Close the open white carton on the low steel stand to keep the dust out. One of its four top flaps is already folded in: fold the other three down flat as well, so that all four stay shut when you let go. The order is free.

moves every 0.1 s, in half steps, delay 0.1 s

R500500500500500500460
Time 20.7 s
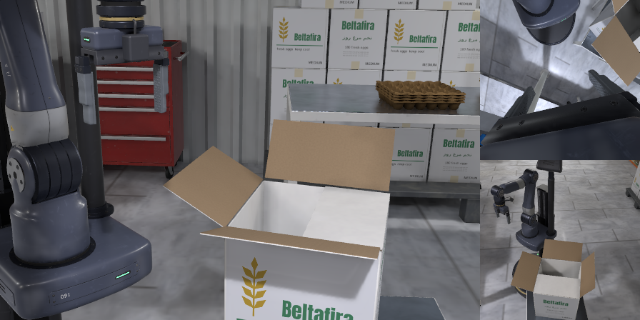C518 R460553455501600500574499567110e398500511

R500506514500498500460
R500518538500494498460
R500528565499490496460
R501536585497488494460
R502540593497486494460
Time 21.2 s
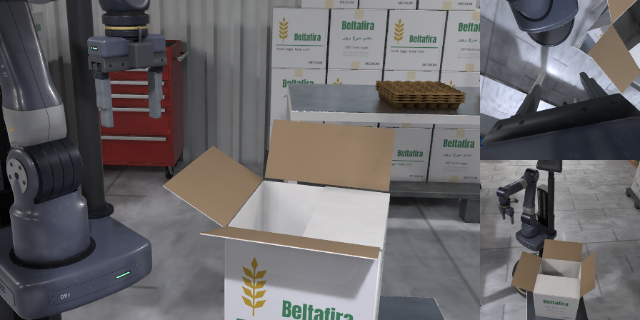C518 R461559468503600499569499572069e389502514

R501542595499486494460
R503544597499486494460
R503544597499486494460
R503544597499486494460
R503542597499486494467
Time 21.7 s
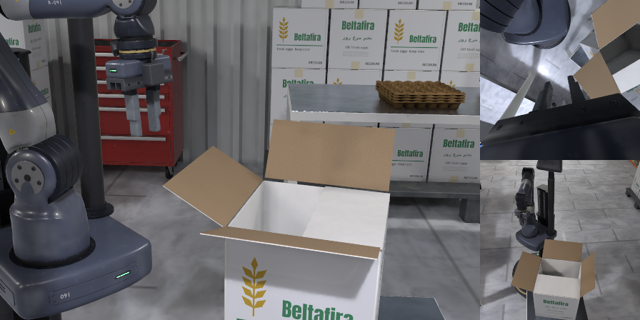C518 R461572494508600497559498581024e373506503

R503542599499486494500
R503544599499486494500
R503544599499486494500
R503544597499486496500
R503544599499484496500
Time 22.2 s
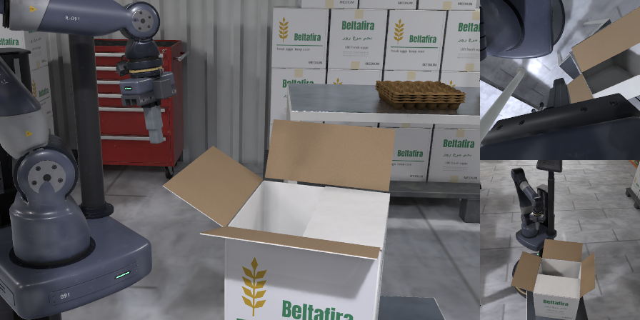C518 R461584521513599496548498588000e382504484

R503544599499486494500
R501544597497486494500
R501544599497486496500
R503544599497486496500
R503546597497486496500
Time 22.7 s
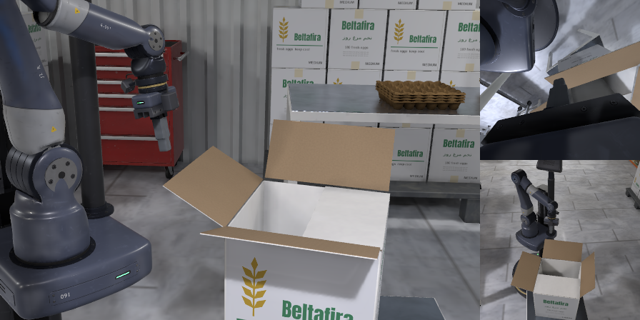C518 R461596547518598494536499593000e405499492

R501542587499486496500
R501532571499490496500
R501520544500494498500
hold
hold
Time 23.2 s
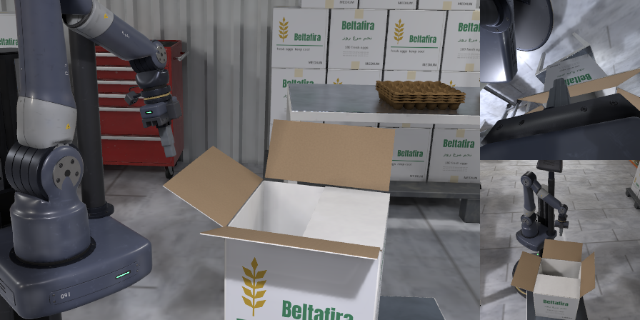C518 R462603563520598494528500596000e414499506

R500500498
hold
R502504498
R507524495
R511546494
